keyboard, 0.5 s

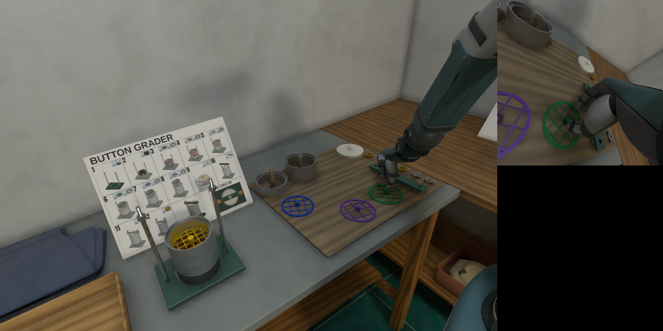R 364 522 702, 0 100 0, 7 0 100, 30, tips 15 25 124, 21 69 125, 4 70 125. Base. Camera 586, -6 51 86, 99 11 0

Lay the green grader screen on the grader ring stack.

> d1 f15 w1 x1 thumb 0 2 0 index 0 -3 0 middle 0 -2 0
